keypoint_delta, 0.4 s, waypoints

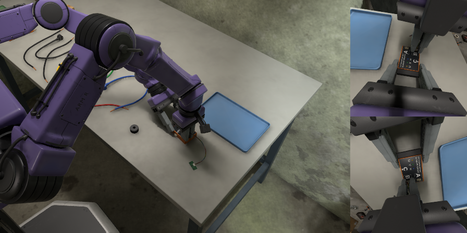R 57 829 615, 0 100 0, 76 0 65, 10. L 27 841 672, 51 64 -57, -75 0 -66, 54. Camera 1666, 2 77 64, 100 -2 0

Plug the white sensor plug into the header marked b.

R501504500488500490512500509 L501504501506499505492500491
